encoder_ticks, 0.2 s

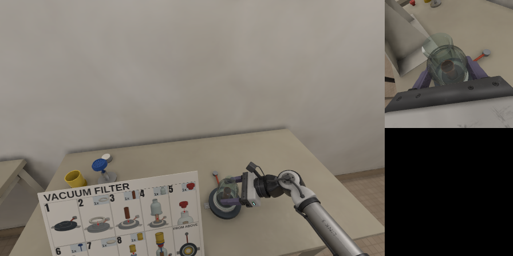R joints 113 78 -102 112 -52 65 -79, 573 -197 85, 35 74 -57, 90 -43 0, 76. Torso joints 663. Base. Camera 255 -14 666, 77 -13 -62, -17 -99 0
3331,2930,892,3322,1456,2784,1152,76,663,0,0,2048

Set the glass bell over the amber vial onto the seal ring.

3330,2926,888,3319,1453,2784,1148,72,663,0,0,2048
